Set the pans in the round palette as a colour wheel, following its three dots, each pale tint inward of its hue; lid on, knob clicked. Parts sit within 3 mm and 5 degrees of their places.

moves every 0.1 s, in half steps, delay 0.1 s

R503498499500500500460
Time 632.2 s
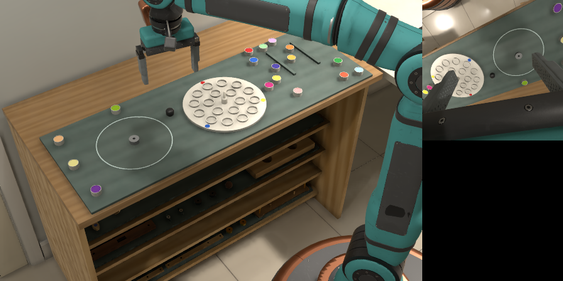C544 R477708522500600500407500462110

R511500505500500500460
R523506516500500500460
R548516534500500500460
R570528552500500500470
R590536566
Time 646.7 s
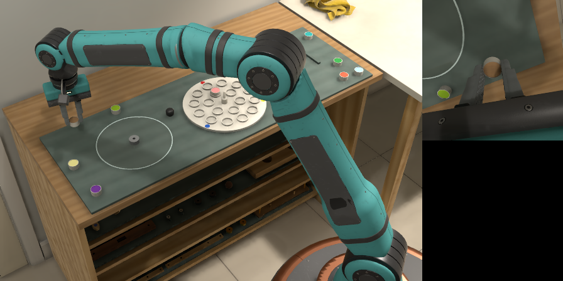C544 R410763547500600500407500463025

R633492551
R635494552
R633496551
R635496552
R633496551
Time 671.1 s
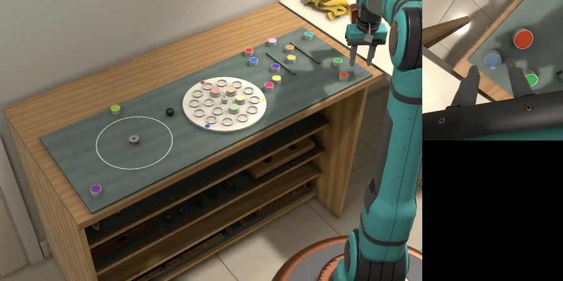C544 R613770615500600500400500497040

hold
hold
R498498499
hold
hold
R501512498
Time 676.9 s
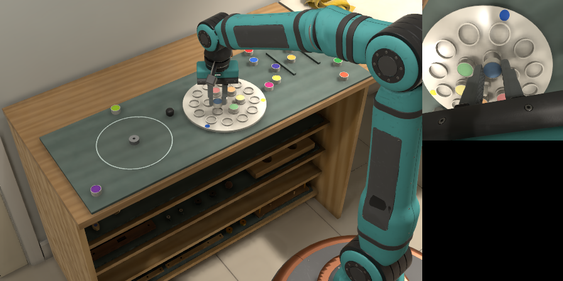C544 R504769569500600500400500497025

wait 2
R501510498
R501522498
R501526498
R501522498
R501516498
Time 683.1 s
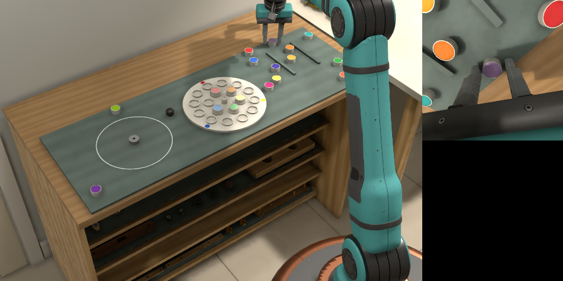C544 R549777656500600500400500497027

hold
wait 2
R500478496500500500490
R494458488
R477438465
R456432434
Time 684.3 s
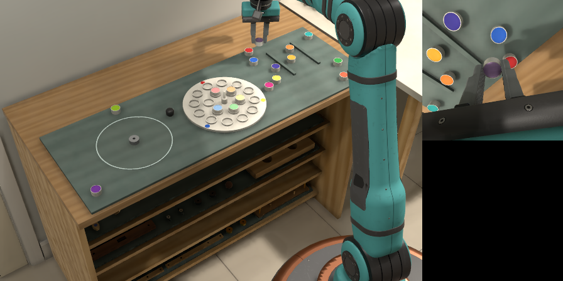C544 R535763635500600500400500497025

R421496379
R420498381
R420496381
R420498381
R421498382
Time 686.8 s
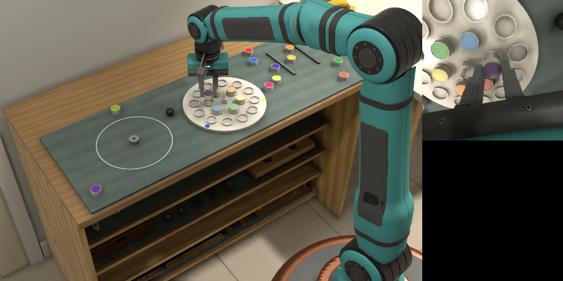C544 R498769579500600500400500497025

R504526497
R501520498
R501514498
R500510500
R503506499
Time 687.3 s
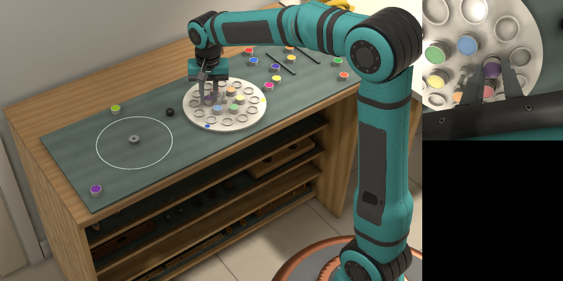C544 R498773578500600500400500497025

hold
hold
R503498499500500500510
R503498499500500500508
hold
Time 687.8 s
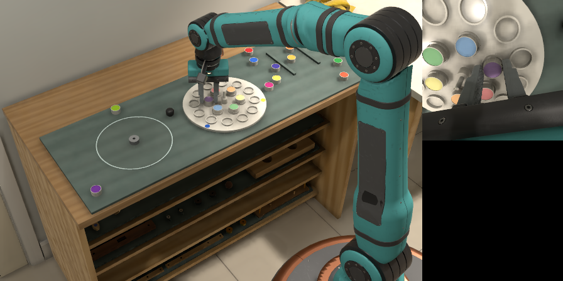C544 R498774578500600500400500497035

hold
R501494498
R501480498
R505464504
R517448528
R533442560
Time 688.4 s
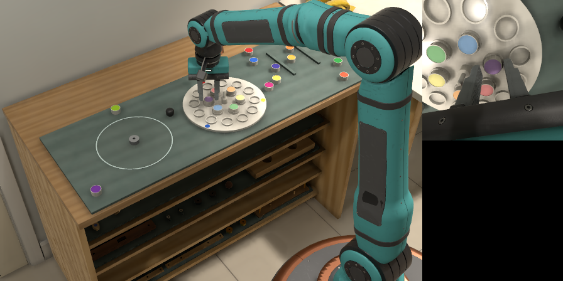C544 R498771579500600500400500497033

R547450587
R556462605500500500507
R560478611
R561488614
R561494614
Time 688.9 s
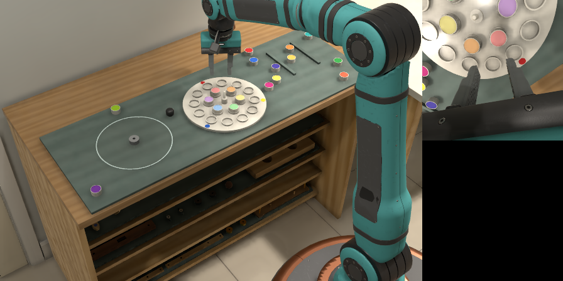C544 R508763599499600499400499497040

R561496616
R561498616503500499500
R561498616
R561502614
R559506613
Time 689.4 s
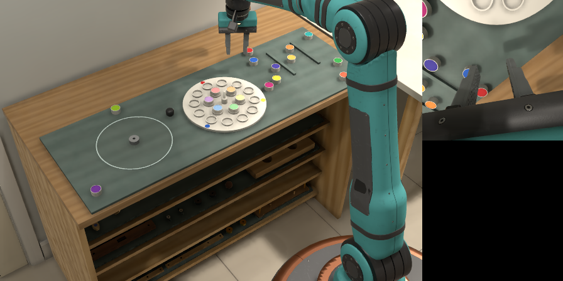C544 R520762624500600500400500497040

R553520601
R544528583
R528534551
R515532525
R505520507
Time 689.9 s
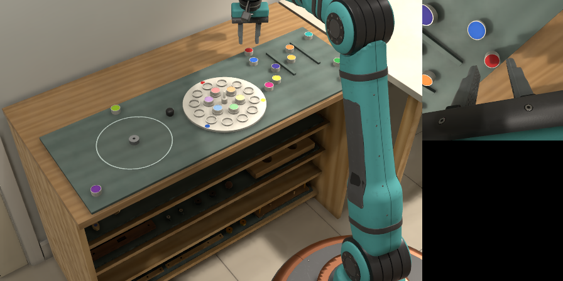C544 R530768642500600500400500497040

hold
hold
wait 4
R499498497
hold
hold
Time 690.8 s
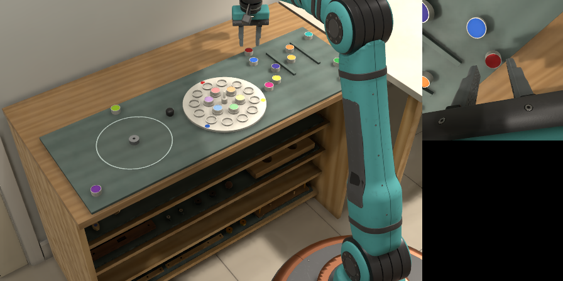C544 R530770643500600500400500497040

hold
R498512499
R498526499
R498534499
R499530497
R501518498
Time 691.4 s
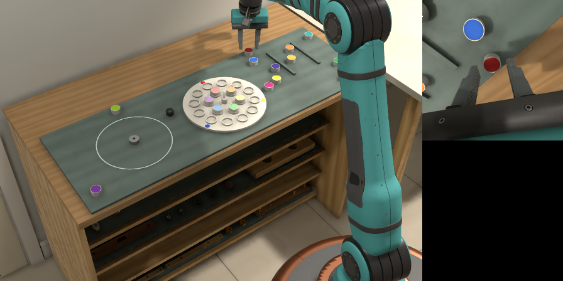C544 R529774643500600500400500497040

R501510498
hold
hold
hold
R501498498500500500479
hold
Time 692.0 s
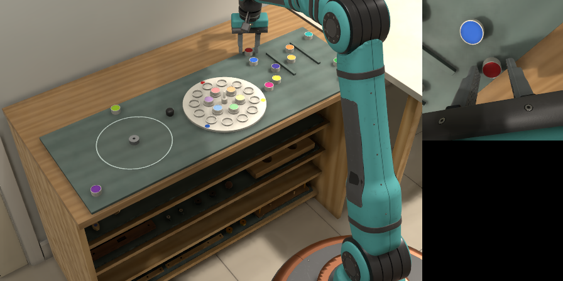C544 R529777643500600500400500497040

hold
hold
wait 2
R499478497500500500490
R495458491
R476438466
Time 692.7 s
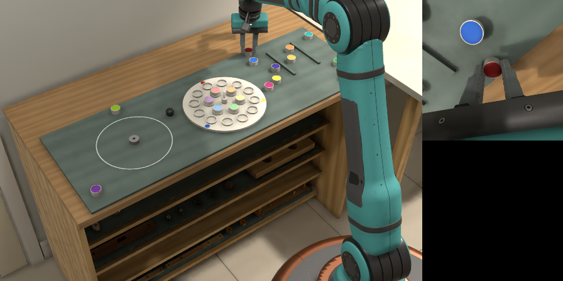C544 R529776643500600500400500497025

R456432439
R436442411
R426456395
R419476387
R418488385
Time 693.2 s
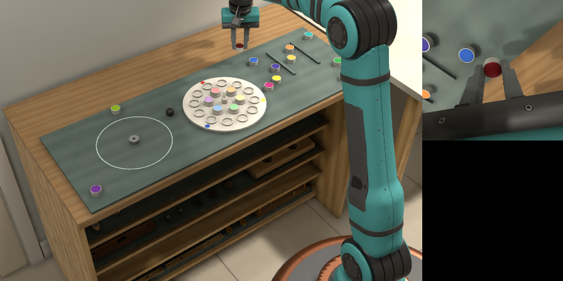C544 R520765630500600501400500497025

R415496386
R419500387
R424508395
R433516408
R455524436
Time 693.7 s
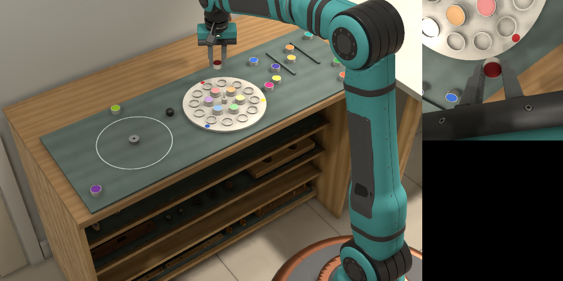C544 R503764606501600501400501497025

R475528464
hold
R498510495
hold
R503498499
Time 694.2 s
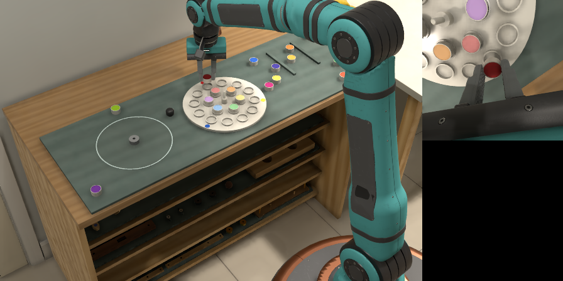C544 R496769597500600500400500497025

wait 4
R503496499
hold
hold
R504510500
R504522500
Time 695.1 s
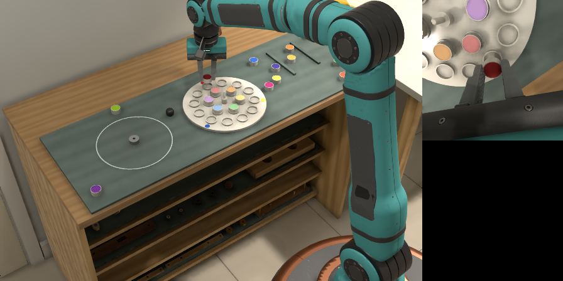C544 R497769597500600500400500497025

R504526500
R503520499
R501514498
R501510498
R503508499
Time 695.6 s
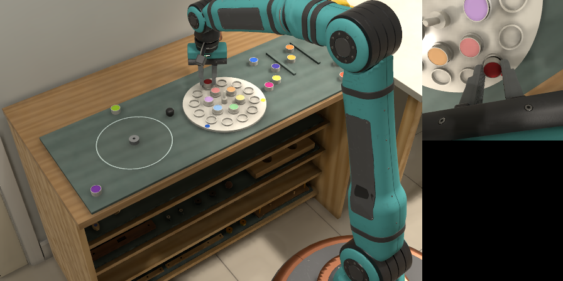C544 R497773598500600500400500497025

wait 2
R503498499
hold
R503498499500500500510
R503498499500500500508
hold
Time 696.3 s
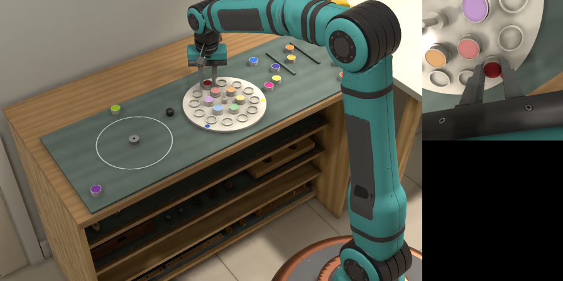C544 R497774598500600500400500497034

hold
R503494499
R503478499
R511458501
R543444503
R581440506
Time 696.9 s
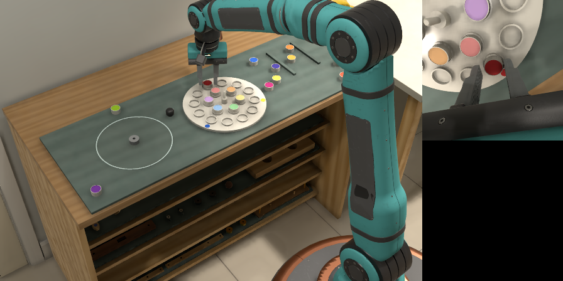C544 R497772598500600500400500497033

R616450509
R632464513500498500507
R640480514
R642490513
R643496511
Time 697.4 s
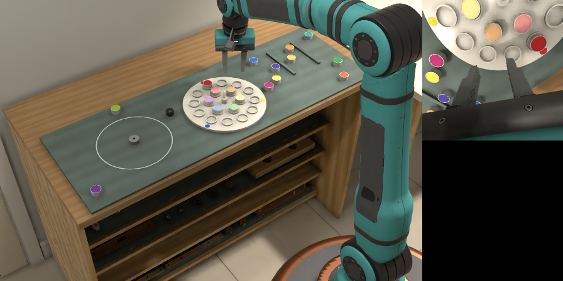C544 R519763600499600500400499496040

R643498511
R642500513501498498500
R642498513
R642498513
R642498513
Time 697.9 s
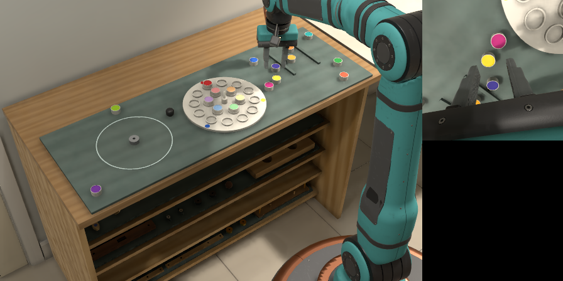C544 R549762603499600500400499495040

R642498513501498498500
R642500513
R642502513
R641506512
R628516511501498498500
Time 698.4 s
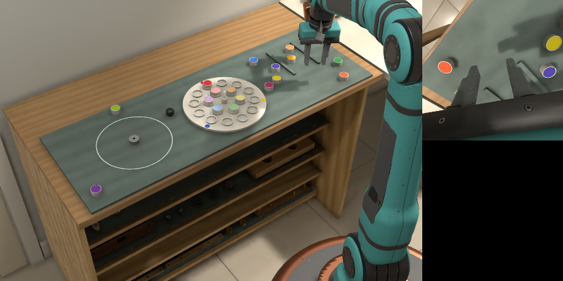C544 R580762607499600500400499494040

R611528509
R574536507
R540536504
R515526501
hold
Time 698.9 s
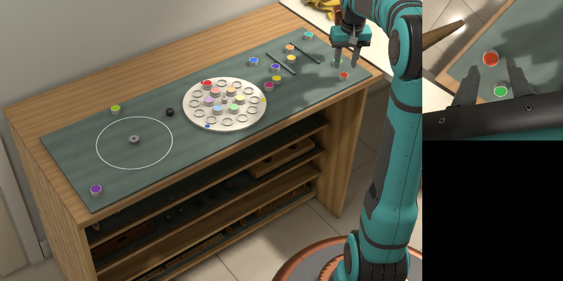C544 R600768609499600500400499493040

hold
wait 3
R496498498
hold
hold
hold
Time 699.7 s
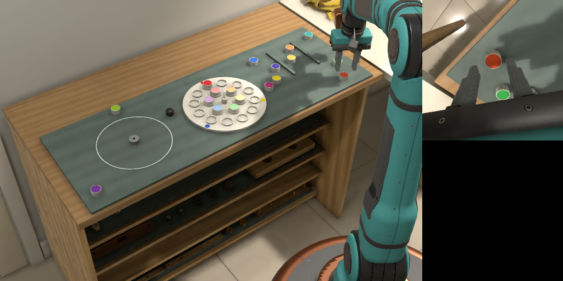C544 R601770609500600500400500493040

R497512496
R497524496
R497532496
R499528497
R499520497
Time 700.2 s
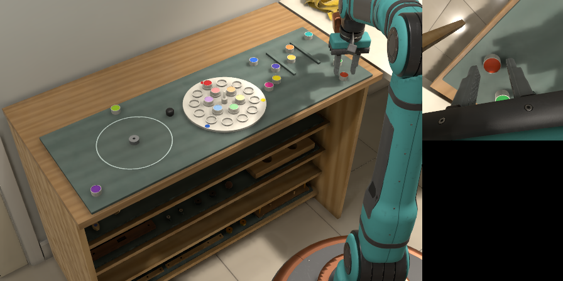C544 R600774609500600500400500493040

R498512499
R498506499
hold
hold
R499498497500500500479
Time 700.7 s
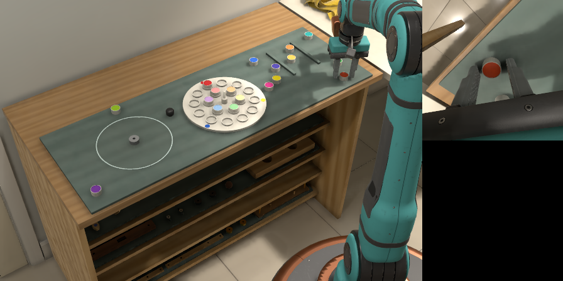C544 R600777609500600500400500493040

hold
hold
hold
R501496498
hold
R501496498500500500490
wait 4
R496478498
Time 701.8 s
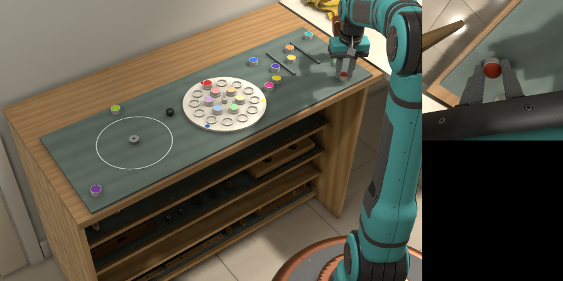C544 R600777609500600500400500493025

R490458497
R458438495
R422434491
R387442490
R370458488
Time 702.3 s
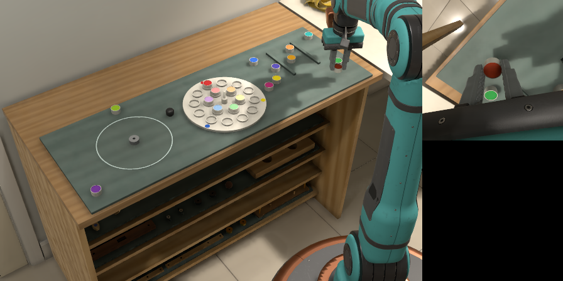C544 R592767608500600500400500493025

R361476488
R359488488
R358494487
R358498487
R357498489
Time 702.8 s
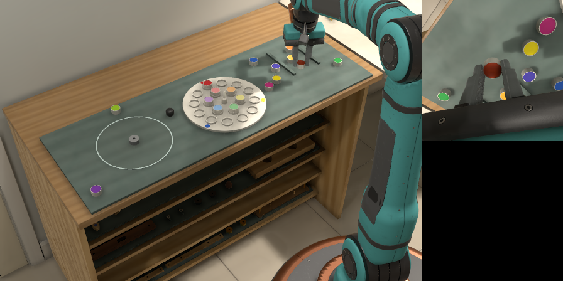C544 R563763606501600500400501493025

R357498489
R357498489
R358500487
R357500489
R359502488
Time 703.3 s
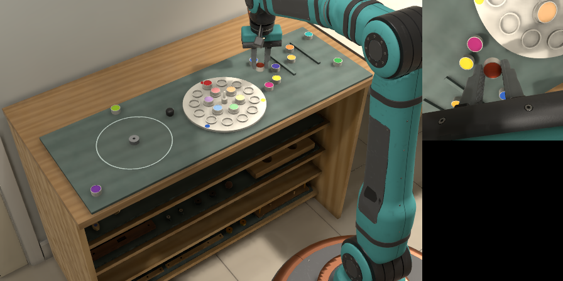C544 R533763603501600500400501493025

R367510489
R385516489
R419524492
R455528496
R483522498
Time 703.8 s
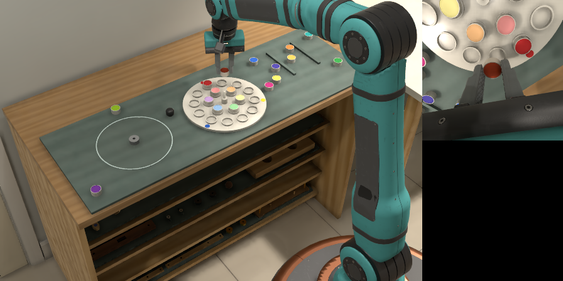C544 R508766601500600500400500493025

hold
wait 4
R503498499
R504498500
hold
hold
